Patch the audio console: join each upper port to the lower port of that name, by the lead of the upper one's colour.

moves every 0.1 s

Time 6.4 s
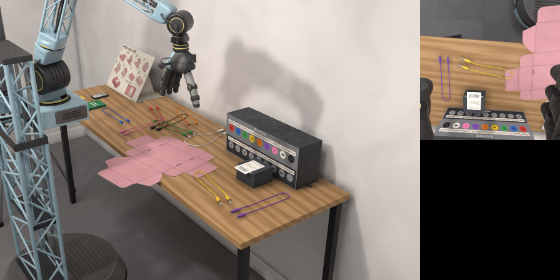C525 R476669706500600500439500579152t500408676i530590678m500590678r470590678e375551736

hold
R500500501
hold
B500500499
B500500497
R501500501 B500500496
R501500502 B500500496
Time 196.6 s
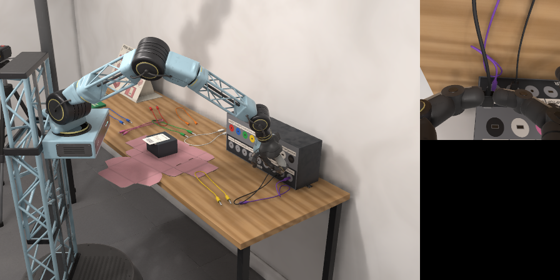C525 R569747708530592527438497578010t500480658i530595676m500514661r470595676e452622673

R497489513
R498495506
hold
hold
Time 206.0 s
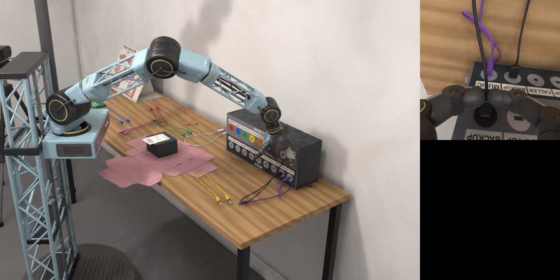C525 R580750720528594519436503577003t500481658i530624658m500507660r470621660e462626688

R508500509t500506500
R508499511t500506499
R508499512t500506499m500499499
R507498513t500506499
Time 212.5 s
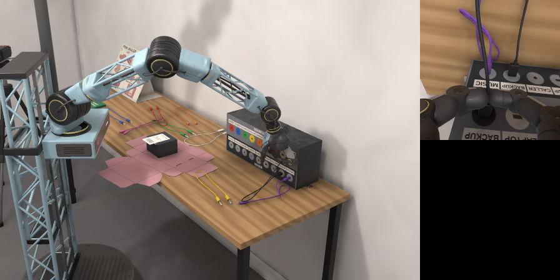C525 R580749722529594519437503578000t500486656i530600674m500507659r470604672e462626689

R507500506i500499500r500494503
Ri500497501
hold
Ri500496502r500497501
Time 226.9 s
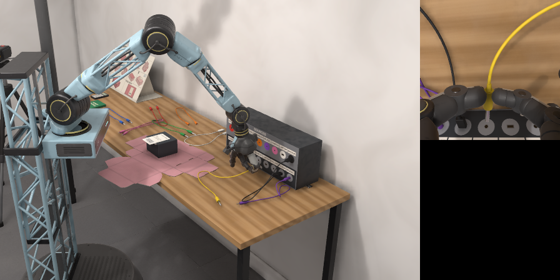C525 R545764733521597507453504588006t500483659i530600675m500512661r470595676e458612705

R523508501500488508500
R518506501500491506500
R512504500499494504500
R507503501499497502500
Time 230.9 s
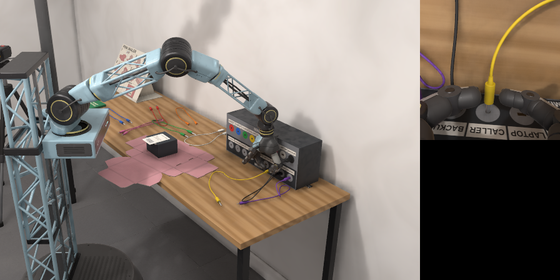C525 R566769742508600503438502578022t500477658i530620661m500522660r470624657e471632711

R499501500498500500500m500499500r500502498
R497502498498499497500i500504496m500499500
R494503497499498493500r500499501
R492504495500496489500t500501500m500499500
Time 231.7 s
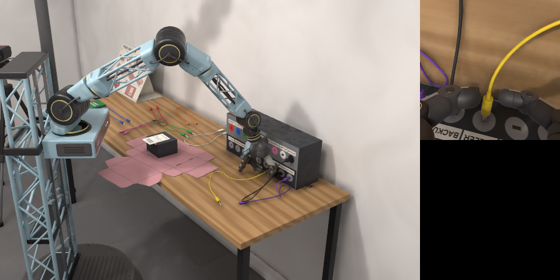C525 R562772739529595505434517573020t500477657i530621660m500521660r470625657e466622712

hold
hold
Ri500503497
Ri500504496
Rt500503500i500504496m500496500
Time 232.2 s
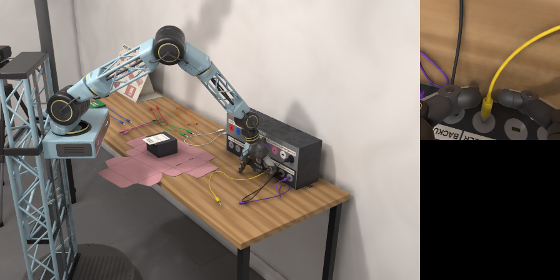C525 R562772739531595505434517573020t500477657i530620661m500520660r470625657e465621712

Rt500505500m500495500
hold
Rt500504500m500495500
Rt500503500m500495500
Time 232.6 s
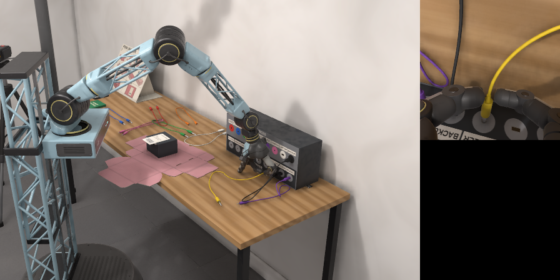C525 R562772739531595505434517573010t500482658i530620661m500515660r470625657e465621712

Rt500503500m500495500
Rt500504500m500495500
Rt500504500m500495500
Rt500504500m500495500
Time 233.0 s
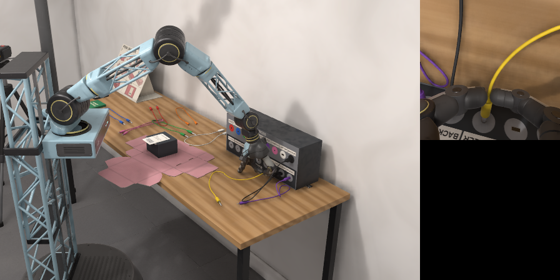C525 R562772739531595505434517573002t500485658i530620661m500510660r470625657e465621712

Rt500500499m500499499
Rt500508495i500502498m500486492r500497502
Rt500515490i500499501m500476483r500494505
Rt500520487i500495504m500471477r500493506
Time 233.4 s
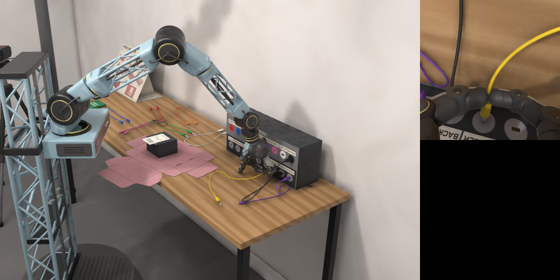C525 R562772739531595505434517573000t500486657i530619662m500508659r470622659e465621712

Rt500518489i500494505m500474480r500492506
Rt500515491i500494505m500477484r500492506
Rt500513492m500479486r500492506
Rt500511494i500498501m500482489r500492505
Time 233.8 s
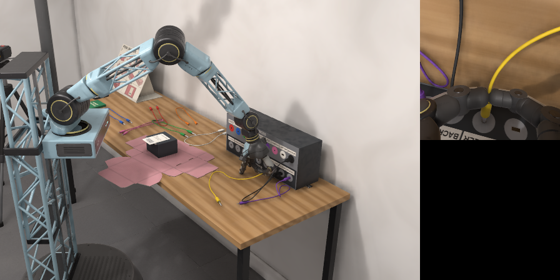C525 R562772739531595505434517573000t500487657i530611668m500507659r470612667e465621712

Rt500509495i500501499m500486492r500493504
R500500500t500507496i500504497m500489494r500497502
Rt500505498i500507495m500492496r500502499
Rt500503498i500508494m500495497r500505497
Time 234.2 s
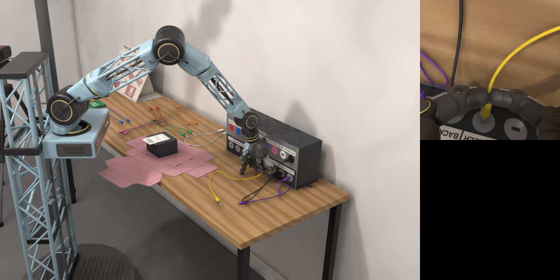C525 R562772739531595505434517573000t500487658i530611668m500508660r470608670e465621711

R501501502i500508494r500506496
R503501503i500506495m500494497r500506495
R505501505r500505496
R507501507r500504497
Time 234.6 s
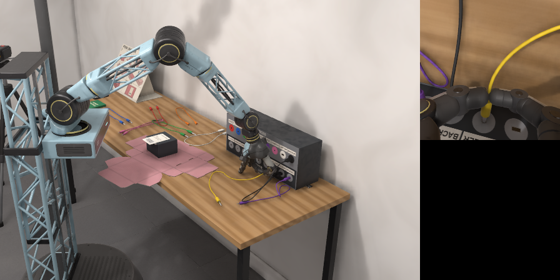C525 R562772739530595505434517573000t500486658i530617664m500508660r470615665e466621712

R508501508i500503497
R510501509
R510501510
R510501511
hold
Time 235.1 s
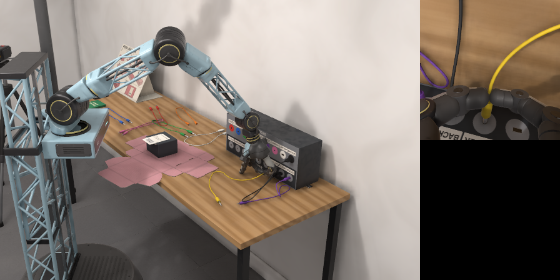C525 R562772739530595505435517574000t500487656i530615665m500509659r470617663e466622712

hold
R509501510
R508501510
R506502508
R505502506
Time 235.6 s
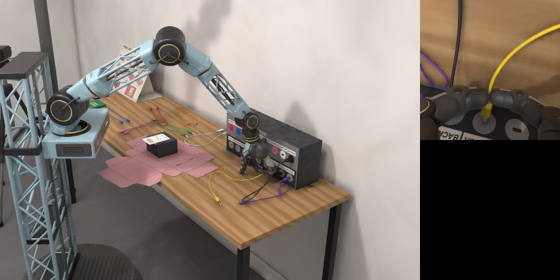C525 R562772739531595505435517574000t500486656i530615665m500509659r470617663e466622712

R505503507
R506503508
R508503509
R509502510
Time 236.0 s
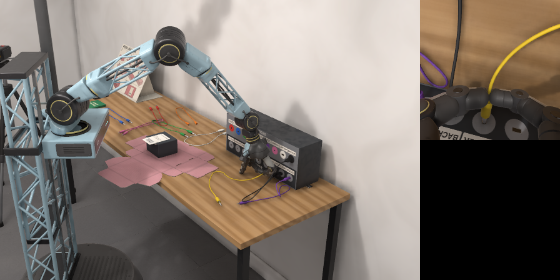C525 R562772739530595505435517574000t500486656i530615665m500509659r470617663e466622712

R510502510
R510501511
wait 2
R509500509
R507500508
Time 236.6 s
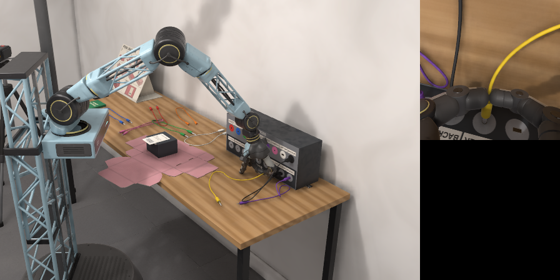C525 R562772739530595505435517574000t500486656i530615665m500509659r470617663e466622712

R506499507
R505498506
R505498507
R507498508
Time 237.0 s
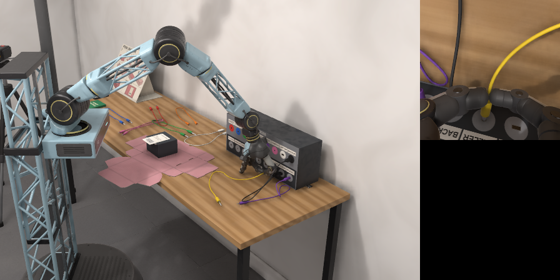C525 R563771740531595505434517573000t500486657i530615665m500509660r470617663e466621712

R507500507
R506501506
R506502505t500505498i500505496m500492496r500499501
R506503506
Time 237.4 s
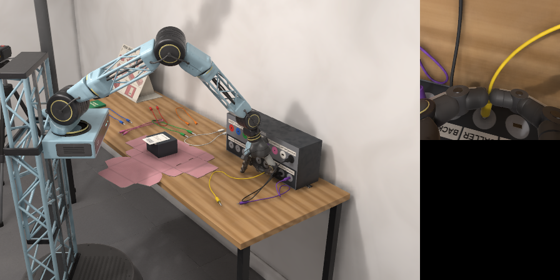C525 R564771740530595505434517573000t500486657i530615665m500509660r470617663e466622713

Rt500504499m500494497r500498501
R505502506
Rr500501499
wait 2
R503502505
R501502503t500503500i500504496m500494498
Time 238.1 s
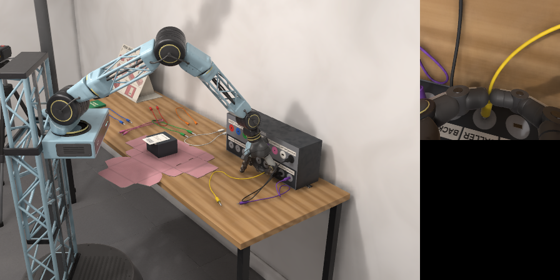C525 R564771740531595505434517574000t500486657i530617664m500509659r470616663e466622713

R500501502t500501500i500505496m500498499r500503498
R499501501t500495501m500506500r500506496
Rt500492501m500511500r500507494
Rt500491501i500505496m500512500
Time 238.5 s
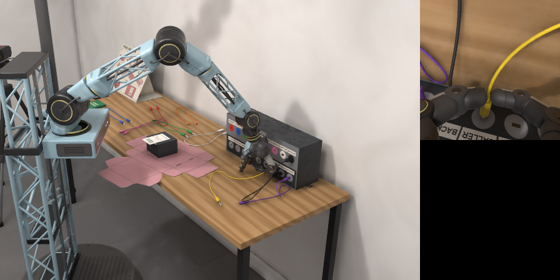C525 R563771740531595505434517573007t500483657i530621660m500513659r470622660e466622713

Rt500492501i500504496m500508501r500503497
Rt500496500i500503497
R499499498t500499500i500503497
R498498499i500504496
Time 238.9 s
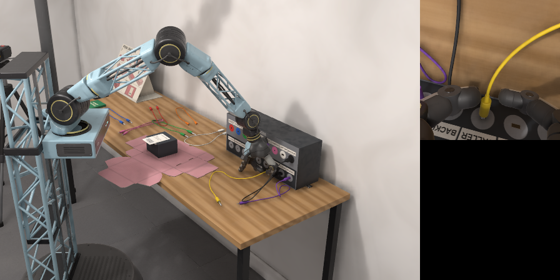C525 R563772741531595505434517573021t500477658i530622660m500521660r470624657e466622712

R498497499
R498497499
hold
R499499499
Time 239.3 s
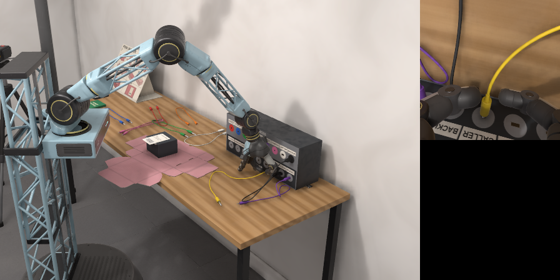C525 R563771740531595505434517573021t500477658i530622660m500521660r470624657e465621712

hold
hold
R501501500
R502502500
R502503501
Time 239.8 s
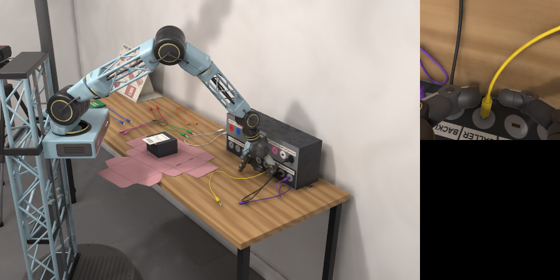C525 R563771740531595505434517573021t500477658i530622660m500521660r470624657e466621712

R502503501
hold
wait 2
Rt500502500i500503497m500498500
R500499500t500505500m500495500
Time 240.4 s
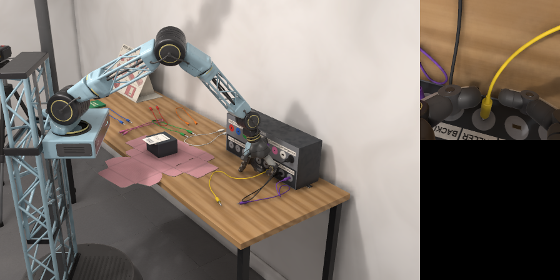C525 R563772740531595505434517573020t500477658i530622660m500521660r470624657e466622712

Rm500495500
Rt500504500m500495500
Rt500504500m500495500
Rm500495500
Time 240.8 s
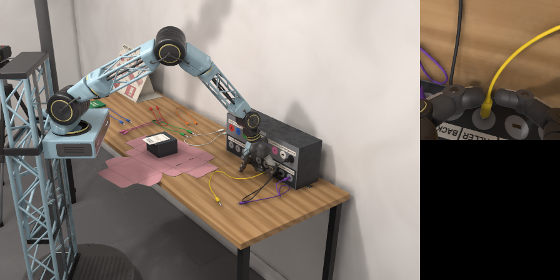C525 R563772740531595505434517573010t500482658i530621660m500515660r470624657e466622712

Rt500504500m500495500
Rt500504500m500495500
Rt500504500m500495500
R502501502t500503498i500503497m500494497r500499501
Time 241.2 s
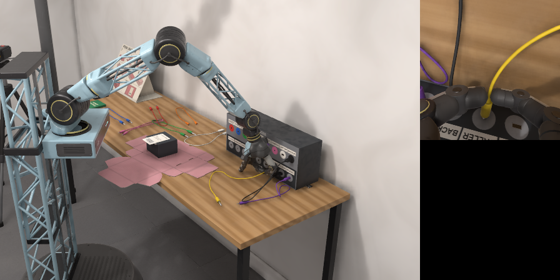C525 R563771740531595505434517573002t500485659i530621660m500510661r470624657e466622712

R504502503t500511493i500500499m500482489r500495504
R506502505t500518488i500497503m500473480r500493506
R507502507t500519487i500494505m500470478r500492506
R508501508t500518488i500494504m500471479r500492506
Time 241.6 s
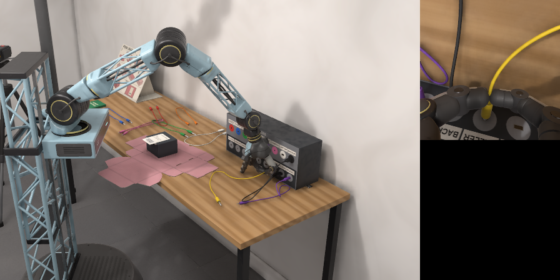C525 R564772740530595505434517573000t500487657i530617664m500509659r470618662e467623713

R509501509i500493505r500492506
R510501510r500492505
R507502508i500492505r500492505
Ri500493504r500492505
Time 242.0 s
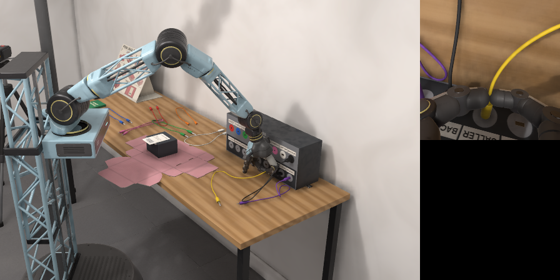C525 R566772742530595505434517573000t500487656i530611668m500509659r470609668e467624713

R504502505i500494504r500492505
Ri500493504r500492504
Ri500492505r500491504
R505502506i500494504r500493504
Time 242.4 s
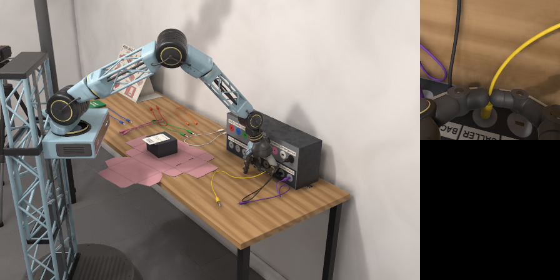C525 R566772742530595505434516574000t500487656i530608670m500509659r470599674e467624712

R506502506
R507502507
R507502507i500497502
R507502508
Ri500498501
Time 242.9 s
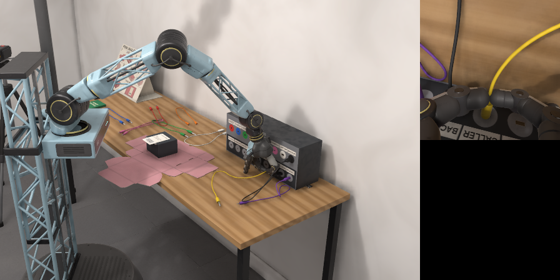C525 R566772742529595505434516573000t500487656i530608670m500509659r470595677e468625712

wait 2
R505502506i500496502
R503501504t500517490m500472481
R500501503t500511493i500501499m500480487r500507496
R499501502t500499499i500506496m500497497r500520488
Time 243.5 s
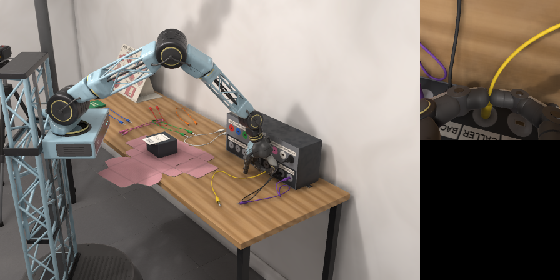C525 R566772742530595506434516573000t500487657i530608670m500509659r470596676e467624712

R499502502t500491502i500513490m500510501r500521487
Rt500490502i500513490m500513501r500516490
Rt500490502i500513490m500514502r500513490
R500500499t500492501i500507494m500506501r500510492
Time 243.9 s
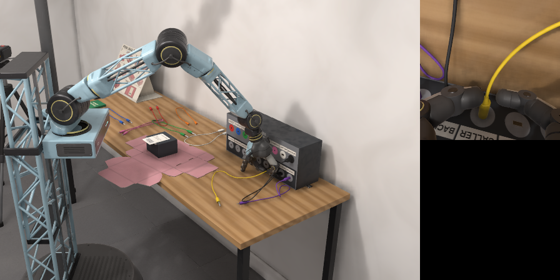C525 R565772742531595505434517573017t500479658i530621660m500520660r470618663e467624713

R500499498
R499499497m500499500
R498498498t500499500m500499500
R498496499t500502500
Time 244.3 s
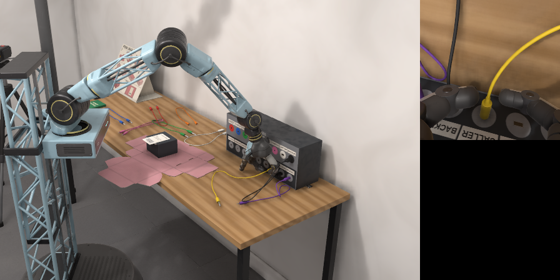C525 R565772741531595505434517573024t500474658i530625657m500521660r470624657e467623713

Rt500503500
hold
Rt500502500
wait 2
R500501501
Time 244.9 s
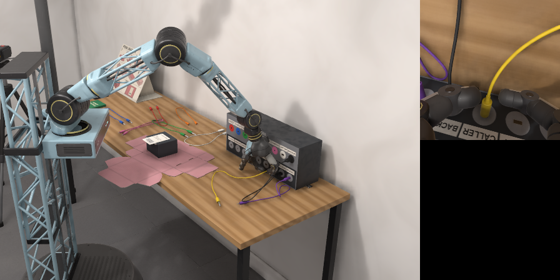C525 R565771741531595505434517573021t500477658i530625657m500521660r470625657e466622713

R501501501
R502502501
R502502500
hold
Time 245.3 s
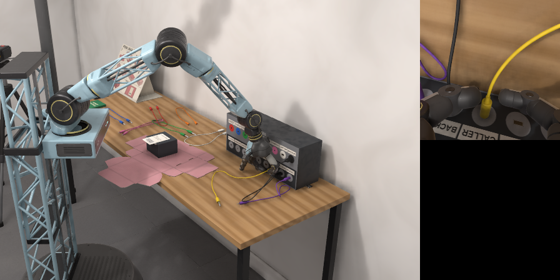C525 R565772742531595505434517573021t500477658i530625657m500521660r470625657e467623713

hold
hold
R500499500t500503500m500497500
Rt500504500m500495500
Rt500504500m500495500
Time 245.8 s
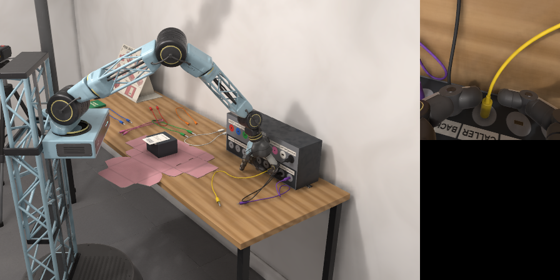C525 R565772742531595505434517573017t500479658i530625657m500519660r470625657e467623713

Rt500504500m500495500
Rt500504500m500495500
R500499500m500495500
Rt500504500m500495500
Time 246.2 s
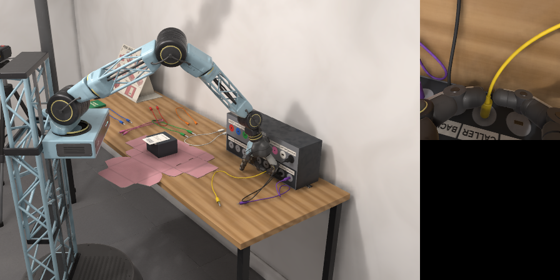C525 R565771742531595505434517573007t500483658i530625657m500513660r470625657e467623713

Rt500504500m500495500
R500501501t500504500m500495500
R501502501t500503498i500499501m500494497r500499501
R503502503t500511493i500495504m500482489r500494505
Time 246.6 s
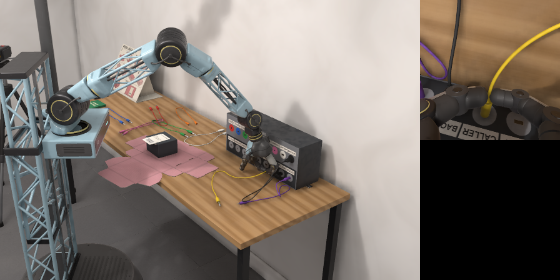C525 R566771742531595505434517573001t500485658i530624657m500510660r470624657e467623713

R505503505t500518488i500493506m500473480r500493506
R507503506t500519487i500492506m500471478r500492506
R507503507i500492506m500472479r500492506
R507503507t500518489i500492506m500472480r500492506
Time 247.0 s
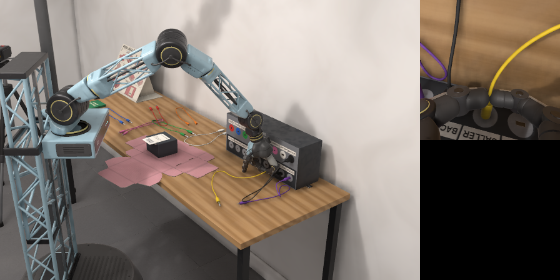C525 R566772742531595505435517574000t500487656i530615664m500509658r470615665e468624713

R507503507t500517490i500492505m500472481r500492505
R507502508i500492505r500492505
R507501508i500492505r500492505
R507500508i500492505r500492505
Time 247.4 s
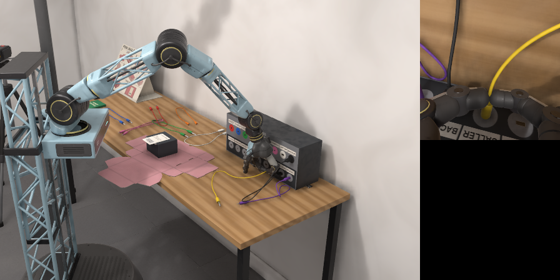C525 R566772742530595505435517574000t500487656i530609668m500509658r470605671e468624713

Ri500492505r500492505
R507500507i500492505r500493504
hold
R508500508i500492505
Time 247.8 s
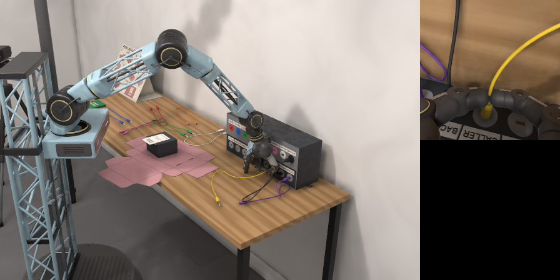C525 R566772742530595505434516574000t500487656i530607670m500509658r470598675e468625712

hold
R507500508
R505500507i500492505r500499500
R503500505i500494503
R501500503t500511493i500499501m500481487r500507496
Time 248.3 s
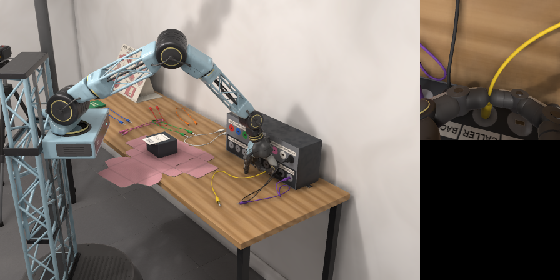C525 R566772742530595506434516574000t500487657i530606671m500509658r470596676e468624712

R499500502t500500499i500506496m500498497r500517490
R499500502t500491502i500517487m500510501r500523485
Rt500490502i500518487m500513502r500522485
Rt500490502i500514489m500513502
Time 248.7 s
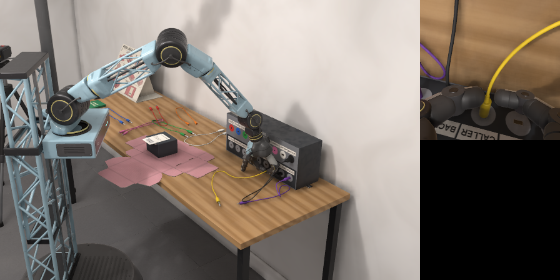C525 R566772742530595505434517573015t500479658i530621660m500518660r470621660e467624713

R500500499t500493501m500506501
R499499498t500496500m500501500
R499498498t500499500
R498497499t500501500e498496503
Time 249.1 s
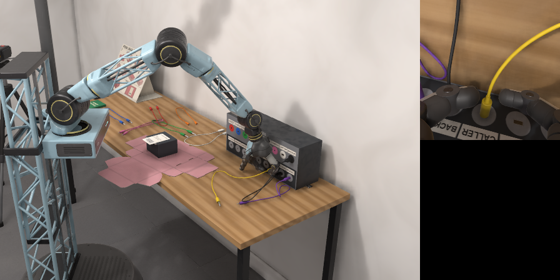C525 R565771742531595505434517573023t500475658i530625656m500521660r470624657e467623713

R498497499t500502500
R498498500
hold
R500499500t500501500
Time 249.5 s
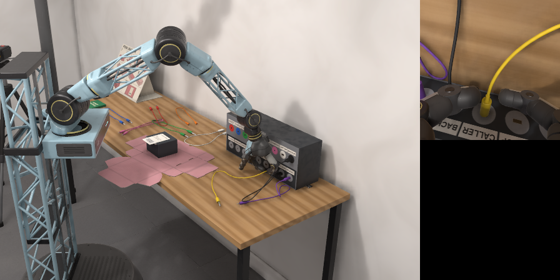C525 R565771741531595505434517573021t500477658i530625656m500521660r470624657e466622714

hold
hold
hold
R499497499
R497494498t500498500m500502500
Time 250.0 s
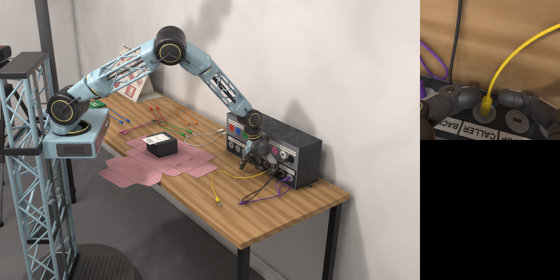C525 R565770741531595505434517573021t500477658i530625656m500521660r470624657e466622714

R492487498501500501500t500497500m500503500
R485482500502501503500
R475477502504502506500
R467475505506502508500
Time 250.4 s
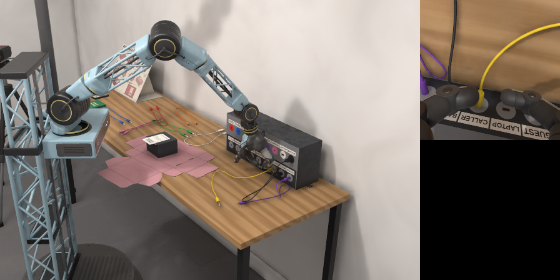C525 R557762742526596508435511575026t500474658i530625656m500524660r470624657e462616710

R460475510507502509500
R456478517507503510500
R456484526506503509500
R459489533504502507500
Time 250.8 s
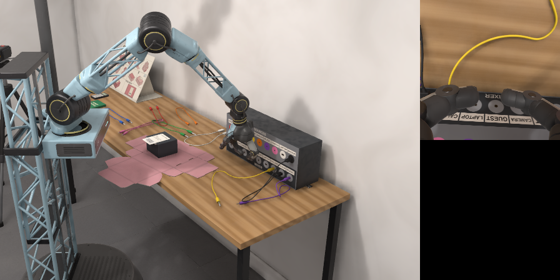C525 R542755748516598515437499578026t500474658i530625656m500524660r470624657e454607704

R462494540503501504500
R464498546
R465500547500501501500
R466500548
